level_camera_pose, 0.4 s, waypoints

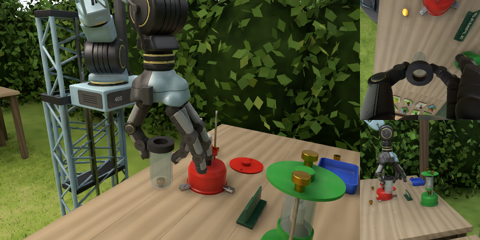R -39 230 493, 0 100 2, 95 0 -30, 44, tips 0 -36 176, 30 95 176, 0 32 178, -30 95 176. Camera 426, 0 31 95, 100 0 0
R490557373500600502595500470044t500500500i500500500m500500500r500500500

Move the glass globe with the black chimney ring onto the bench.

R487580368500600501595500470029t500512497m500483495
